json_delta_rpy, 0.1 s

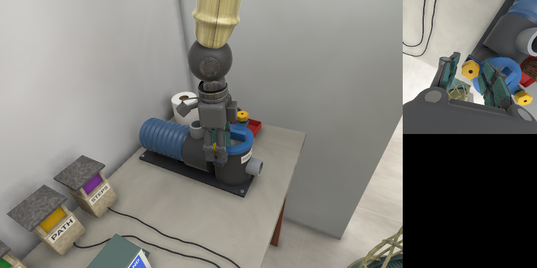R 614 -394 191, 0 0 -100, -50 -87 0, 51. Base. Camera 737 42 596, -15 -77 -62, -96 27 -11

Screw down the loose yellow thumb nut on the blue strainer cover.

{"arm": {"rotation": {"roll": 0.3, "pitch": 0.0, "yaw": 11.8}}}
